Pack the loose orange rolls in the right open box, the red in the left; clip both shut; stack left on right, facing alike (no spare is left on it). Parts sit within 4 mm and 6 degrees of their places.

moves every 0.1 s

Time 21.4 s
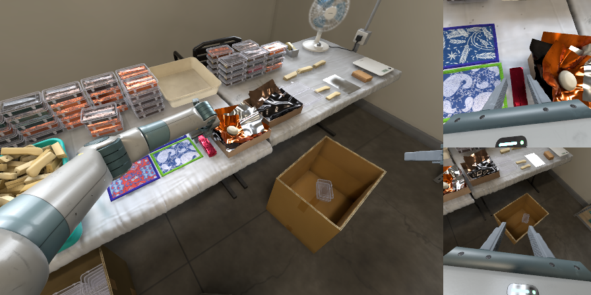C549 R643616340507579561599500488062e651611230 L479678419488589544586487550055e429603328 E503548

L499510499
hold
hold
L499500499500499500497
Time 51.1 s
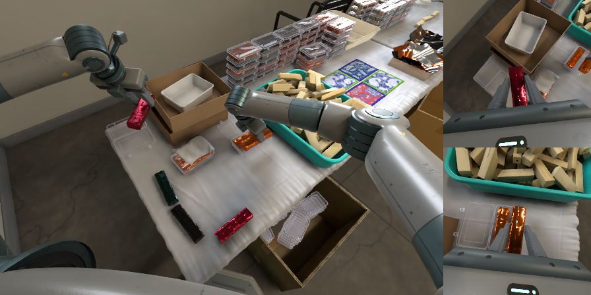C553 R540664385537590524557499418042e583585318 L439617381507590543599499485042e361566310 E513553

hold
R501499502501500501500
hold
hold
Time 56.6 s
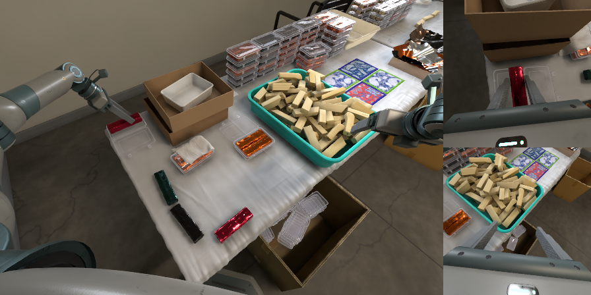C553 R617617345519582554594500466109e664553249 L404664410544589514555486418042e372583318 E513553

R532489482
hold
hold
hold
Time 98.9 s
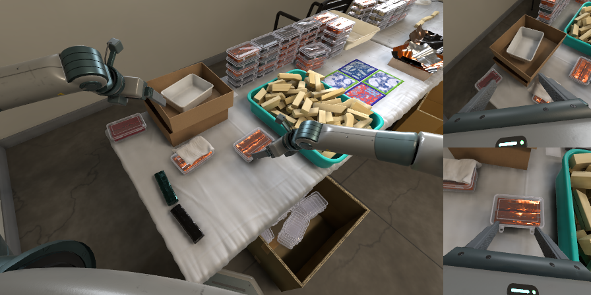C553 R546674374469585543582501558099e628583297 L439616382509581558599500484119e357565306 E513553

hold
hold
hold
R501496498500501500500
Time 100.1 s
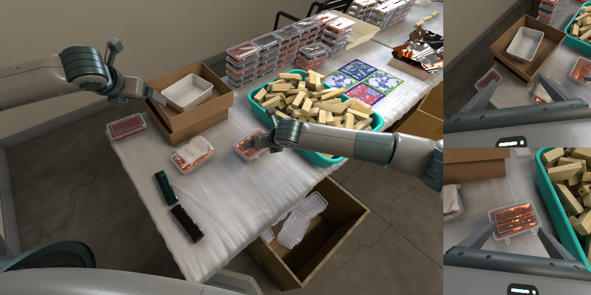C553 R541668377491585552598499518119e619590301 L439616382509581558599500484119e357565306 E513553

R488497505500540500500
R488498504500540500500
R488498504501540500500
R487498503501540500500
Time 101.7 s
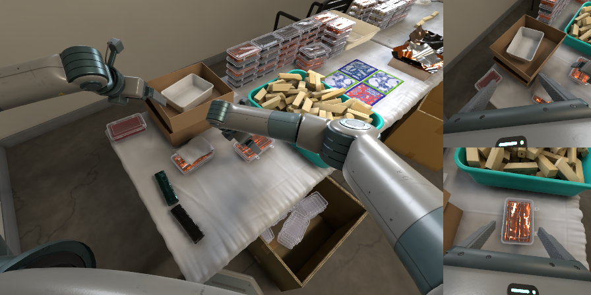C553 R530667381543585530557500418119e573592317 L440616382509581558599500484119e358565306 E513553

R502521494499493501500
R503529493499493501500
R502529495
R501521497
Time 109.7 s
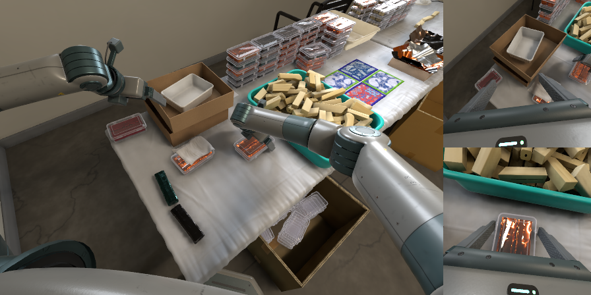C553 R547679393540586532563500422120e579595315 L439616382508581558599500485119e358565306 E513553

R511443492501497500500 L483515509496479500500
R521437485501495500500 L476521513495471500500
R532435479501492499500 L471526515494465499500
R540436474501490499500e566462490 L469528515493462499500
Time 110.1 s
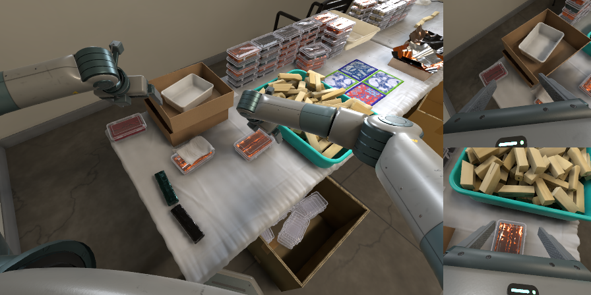C553 R552661390539585535566501425120e592586315 L433622386494584554599500512119e362569311 E513553

R545438470501488498500 L468528515493461498500
R549440466501487498500 L468528515493461498500
R553445463500487498500 L469528514494461497500
R556450461500487499500 L470529514494461497500
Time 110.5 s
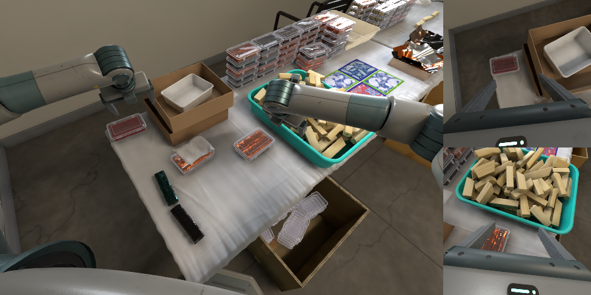C553 R566643381535584542576501435120e614575309 L423631391476588541586499551119e368574317 E513553

R559456459500487499500 L471529514495461496500e522514518
R562461458501487499500 L472528514495461496500
R564466457501487499500e569474440 L473528513496462495500
R565471455501488499500e566476433 L473528513497462495500
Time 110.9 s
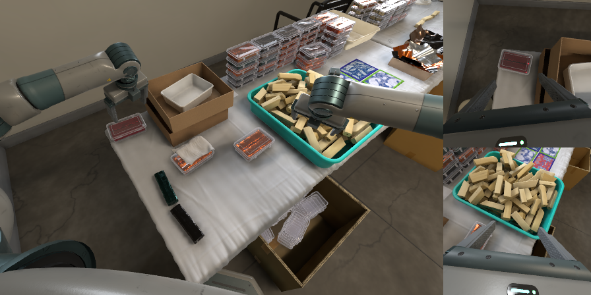C553 R584630369530583547584501446120e637566294 L413640396467591523558500582119e374578321 E513553

R566474454501488499500e563478425 L474529513498462494500
R566477453501488499500e559479418 L475530513498461494500
R566477454502488499500e553480412 L475531513499461494500
R565478454502488499500 L477531513499461493500
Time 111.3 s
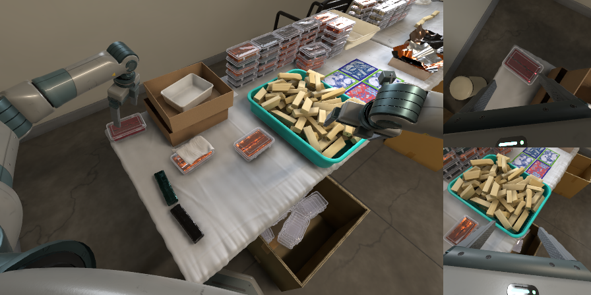C553 R604622355524582552591500458120e656559269 L405649401467594506520500598119e380582326 E513553

R565478454502487499500 L477531514500462493500
R562479456501488499500 L478531514501462493500
R545484467501491499500 L478532514502462493500
R526490480 L479532514503462494500
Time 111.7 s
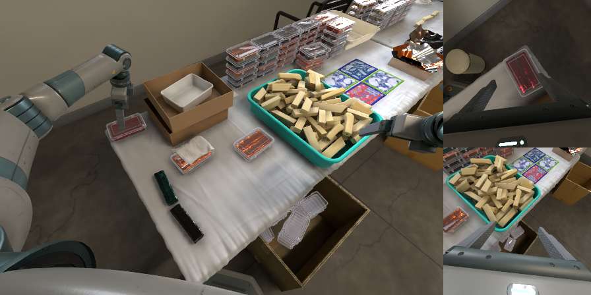C553 R622616342518581556595500469120e666555240 L398659406474596494479501598119e387586330 E513553

R510496492 L482528512503468495500
L486523510502475496500
L491514506502484498500
hold
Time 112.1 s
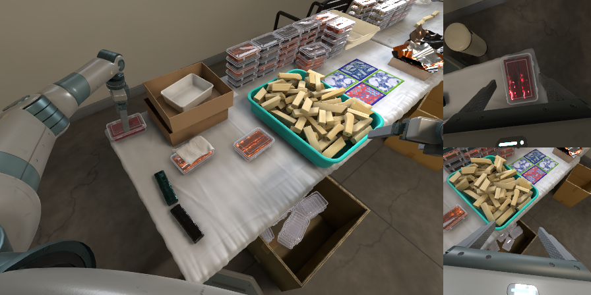C553 R625615340517581556596500471120e667554236 L394668409482598489450501587119e394588333 E513553

hold
hold
hold
hold
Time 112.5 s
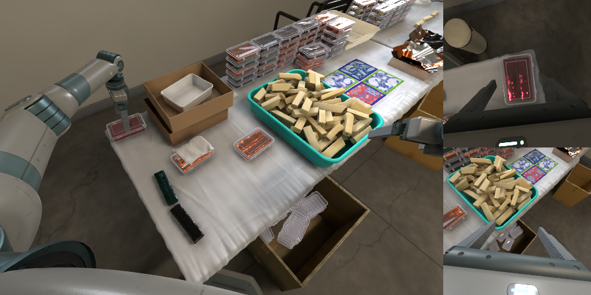C553 R625615340517581556596500471120e667554236 L393668410482598489447500585119e394588333 E513553

hold
hold
L500512500500502500497
L500526500500503500500
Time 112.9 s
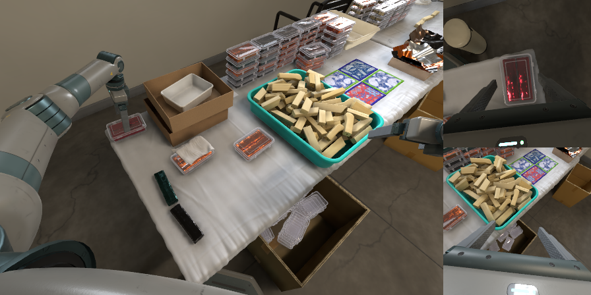C553 R625615340517581556596500471120e667554236 L393670410482598489448500586116e395588333 E513553

L500535500
R500499499 L500534500
L500524500
hold
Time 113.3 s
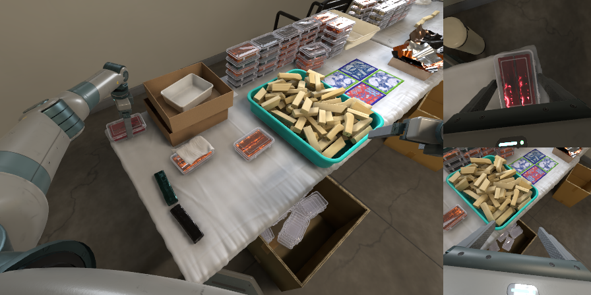C553 R625615340517581556596500471120e667554236 L393680410482598489450501586116e400592334 E513553

hold
L500500498501500500497
hold
L500499499500500500497
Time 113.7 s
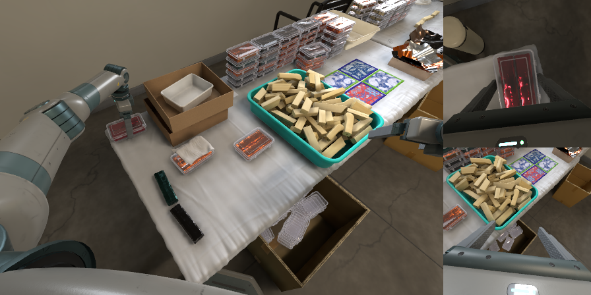C553 R625615340517581556596500471120e667554236 L393680410482598490450500587110e400593334 E513553

L500499499
L500499499500500500497
hold
L500498498500500500497
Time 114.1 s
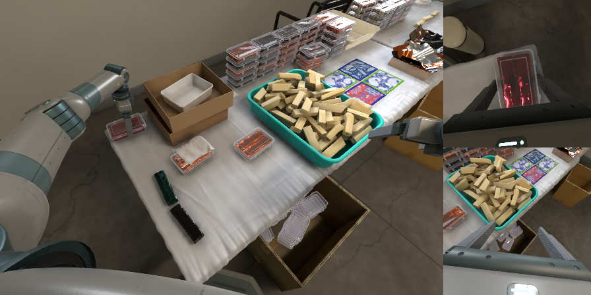C553 R625615340517581556596500471120e667554236 L393680410482598490450500587104e401593334 E513553

hold
L500499498500500500497
L500499499
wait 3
L500493499
L500485499
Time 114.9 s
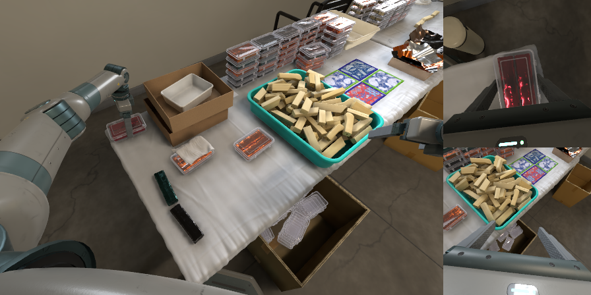C553 R625615340517581556596500471120e667554236 L393680410482598489450500587103e401593334 E513553

L500473499
L500461498501502500500
L500449498501506500500
L499440498500511500500
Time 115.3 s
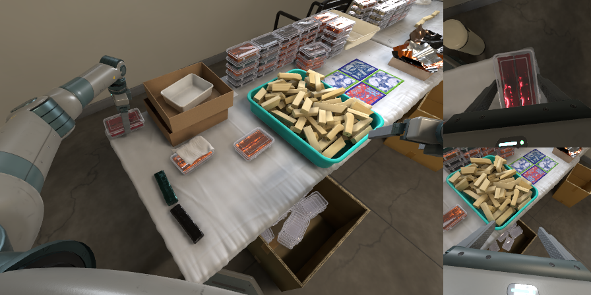C553 R625615340517581556596500471120e667554236 L393671410482598491452499587103e395589333 E513553

L499431499500518500500
L500425499500524500500
L502421499500528500500
L505421498500531500500
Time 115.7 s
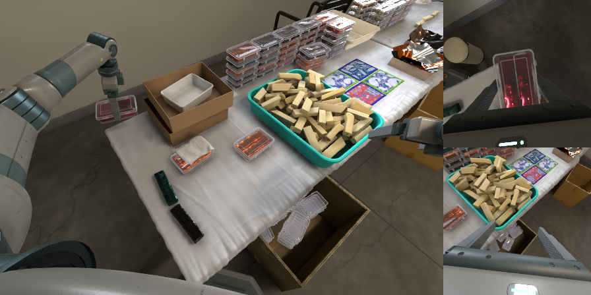C553 R625615340517581556596500471120e667554236 L393649410480598495472499596103e386580330 E513553

L513427495499532500500
L521435493499533500500
L534447490499534500500
L543457487500534500500
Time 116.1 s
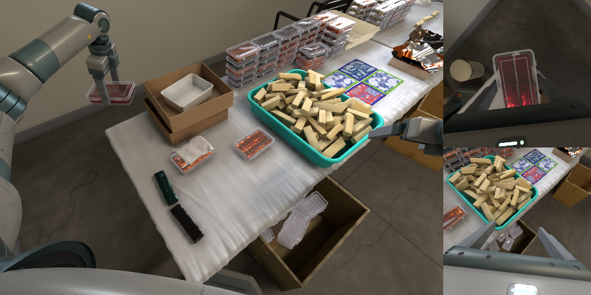C553 R625615340517581556596500471120e667554236 L399628409479598502507499600103e380572329 E513553

L554468484500534500500
L562476482500533500500
L570484479500533500500e509491509
L575491478500533500500e513494511
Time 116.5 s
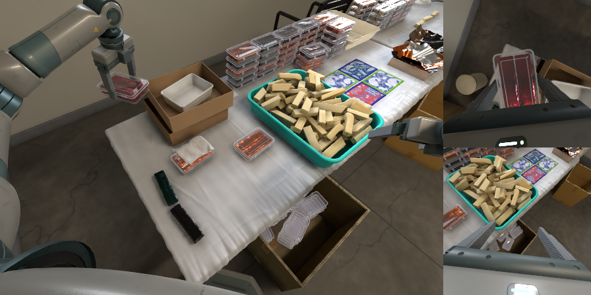C553 R625615340517581556596500471120e667554236 L416620404481598510542499591103e380570330 E513553

L578495477499532500500e518495514
L579498476499532500500
L580499476499531500500e526497518
L580499476500531500500e530495520
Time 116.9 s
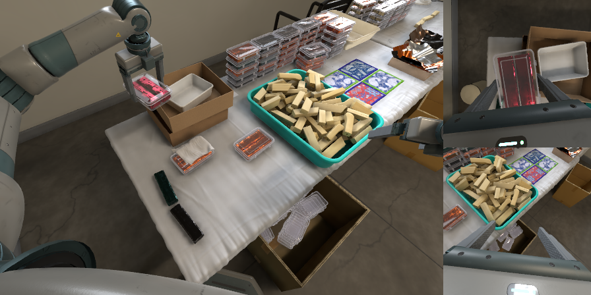C553 R625615340517581556596500471120e667554236 L440619397485598515570500571103e386569334 E513553

L580498476500532499500e531493520
L580499475500532499500e537498521
L580498475499532499500
L580499475499532500500
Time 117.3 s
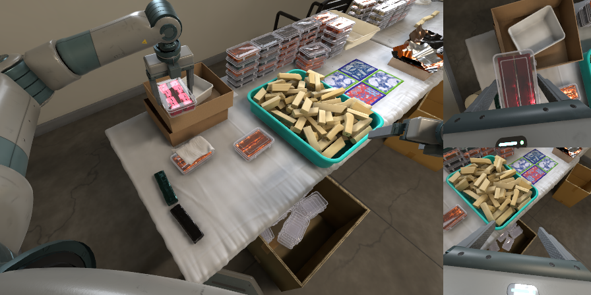C553 R625615340517581556596500471120e667554236 L465619390491598519590500544103e396568340 E513553

L580499475500532500500
L579500475500532500500
L577503476500532499500
L574507477500533499500
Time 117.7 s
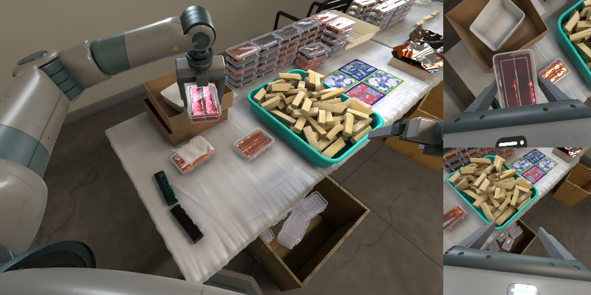C553 R625616340517581556596500471120e667554236 L489620383497598521599501511103e411569346 E513553

L568514478500533499500
L561522480500533500500
L553532482500533500500
L545540485500534500500
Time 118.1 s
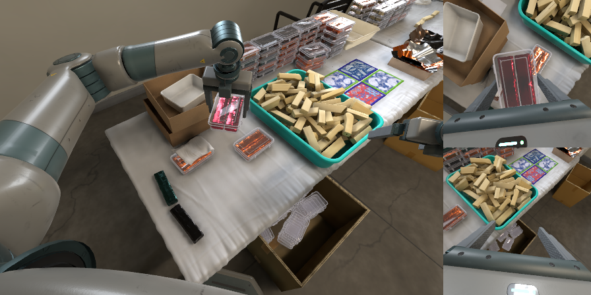C553 R625616340517581556596500471120e667554236 L510626377504598520597501475103e423572349 E513553

L535550488500534499500
L527558490500534499500
L517566493500533499500
L510571495500532499500
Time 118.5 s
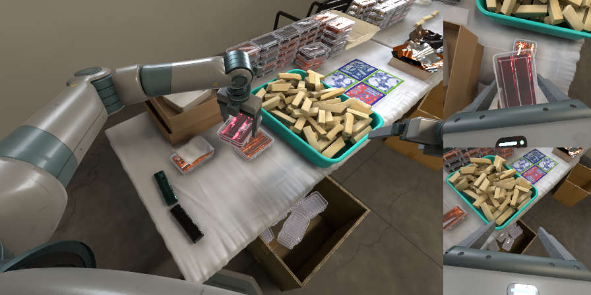C553 R625616340517581556596500471120e667554236 L520643374511598517582500442103e428581347 E513553

L504564496500527499500e499527491
L501551498501521499500
L500531499501513499500
L499516499
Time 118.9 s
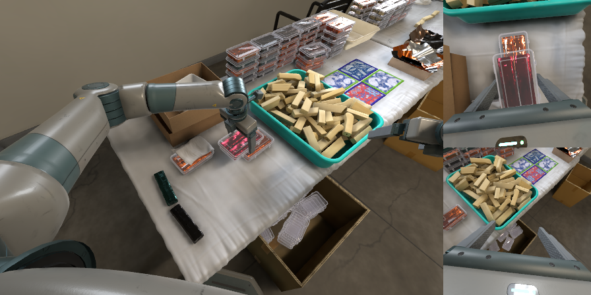C553 R625616340517581556596500471120e667554236 L521661373516598514565500424103e428588345 E513553

L499505499
hold
hold
hold
hold
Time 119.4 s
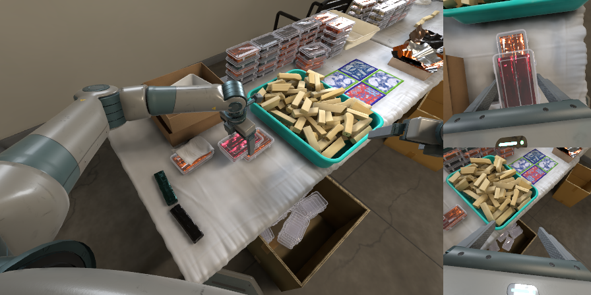C553 R625616340517581556596500471120e667554236 L521662373516598513563500422103e427589345 E513553

hold
hold
L498498499
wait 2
L511500509
L523502519
L534504528500500501500
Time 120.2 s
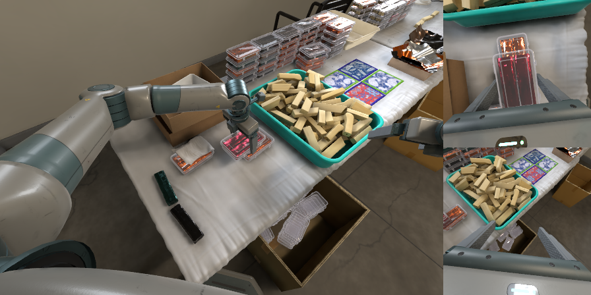C553 R625616340517581556596500471120e667554236 L525663377516598513563500422103e431589345 E513553

L538505531
L534507528
L528509522500500500500
L517513514
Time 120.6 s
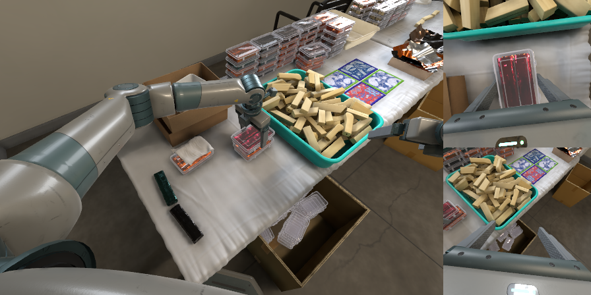C553 R625616340517581556596500471120e666554236 L535666385515598513563500422103e444589346 E513553

L509514507
L502514503
L500511501
hold
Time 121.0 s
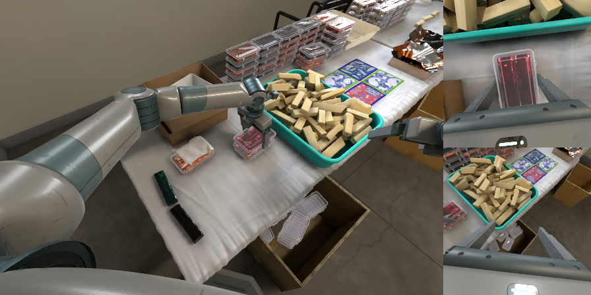C553 R625616340517581556596500471120e666554236 L537671386515598513563500422103e449591345 E513553

L499503499501500500520
hold
L498501499500500500500
hold
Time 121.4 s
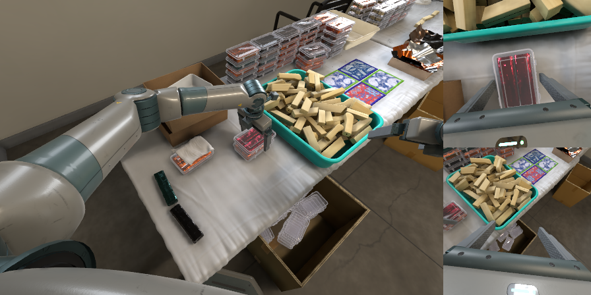C553 R625616340517581556596500471120e666554236 L537671386515598513563501422123e449591345 E513553

hold
L499499499
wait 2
L499484499
L499470499
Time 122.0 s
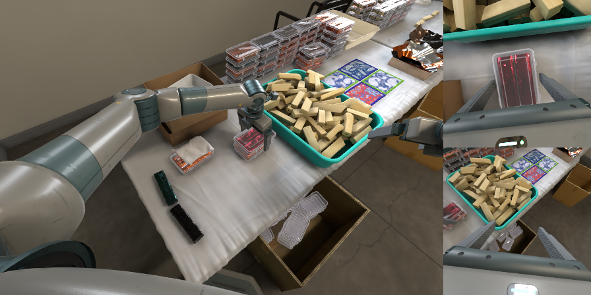C553 R625616340517581556596500471120e666554236 L537671386515598513563500422123e449591345 E513553

L496456497
L492450493500501499500
L484447486
L476445480
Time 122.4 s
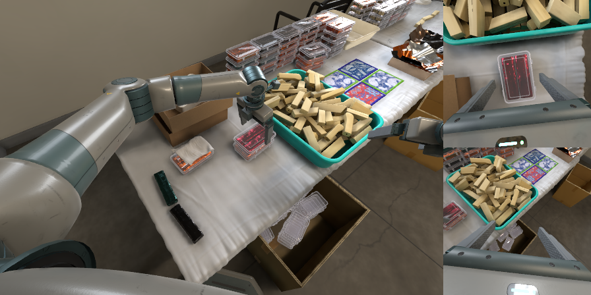C553 R625616340517581556596500471120e666554236 L535657385516598513562500422123e444585347 E513553

L470444476500500500500
L469446475
L476459481
L485476488
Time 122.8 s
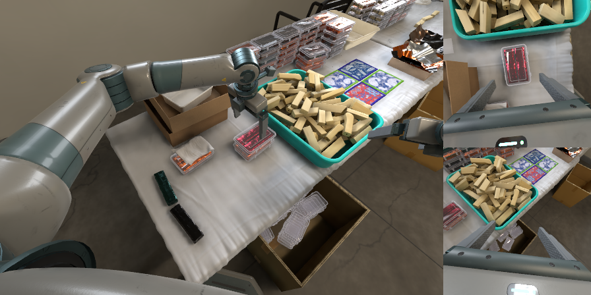C553 R625616340517581556596500471120e667554236 L527641378517598514563500422123e433577349 E513553

hold
hold
hold
hold
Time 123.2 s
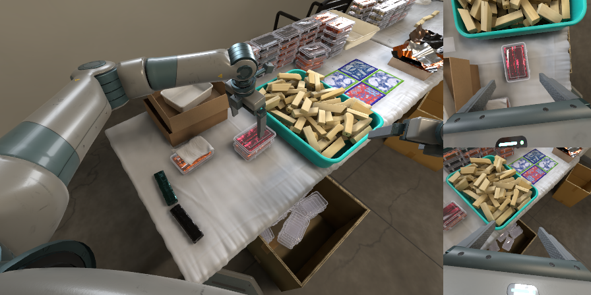C553 R625616340517581556596500471120e666554236 L525639377516598513562500422123e431576349 E513553

hold
hold
hold
hold
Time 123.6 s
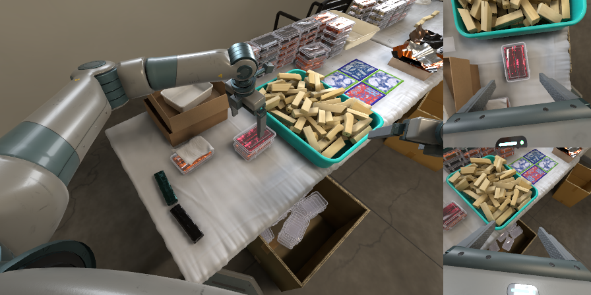C553 R625616340517581556596500471120e667554236 L525639377516598513563500422123e431576349 E513553

hold
hold
hold
hold
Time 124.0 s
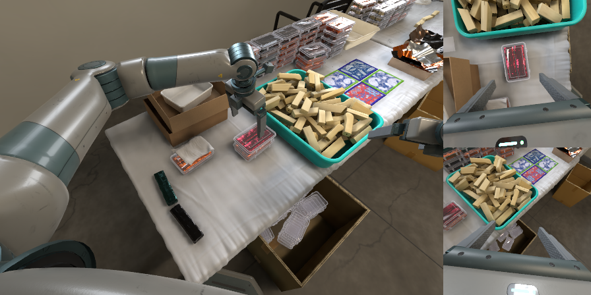C553 R625616340517581556596500471120e667554236 L525639377516598513562500422123e431576349 E513553

done
